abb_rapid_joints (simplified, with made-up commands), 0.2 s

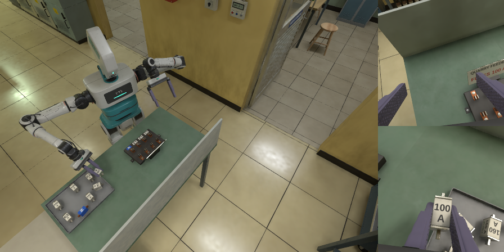R joints 22 95 -26 115 -84 48 -8, 476 -383 123, 52 27 -81, 48 -88 1, 29. L joints 116 50 -66 123 -89 106 71, 433 201 372, 61 0 -79, 0 -100 0, 128. Torso joints 398. Base. Camera 1267 -316 1358, -46 40 -79, 64 77 2
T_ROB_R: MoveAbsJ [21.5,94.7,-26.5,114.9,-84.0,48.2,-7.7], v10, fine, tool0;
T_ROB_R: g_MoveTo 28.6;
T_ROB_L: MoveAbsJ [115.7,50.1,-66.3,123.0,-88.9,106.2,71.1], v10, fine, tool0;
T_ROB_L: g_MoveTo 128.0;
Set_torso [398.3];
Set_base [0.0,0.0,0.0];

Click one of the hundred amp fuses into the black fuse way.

T_ROB_R: MoveAbsJ [22.4,87.1,-23.0,123.3,-97.9,55.5,9.4], v300, fine, tool0;
T_ROB_R: g_MoveTo 0.0;
T_ROB_L: MoveAbsJ [115.7,50.2,-66.3,123.0,-88.9,106.1,71.1], v10, fine, tool0;
